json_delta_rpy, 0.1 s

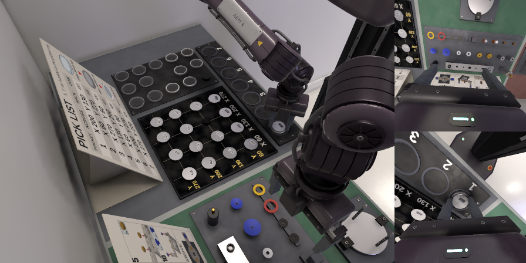R 175 -10 29, 0 0 -100, -70 71 0, 39. L 417 287 236, 0 0 -100, 0 100 0, 110. Base. Camera 658 396 742, -28 -55 -79, -88 47 -2

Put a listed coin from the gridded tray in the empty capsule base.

{"right": {"grip": 0.44}}
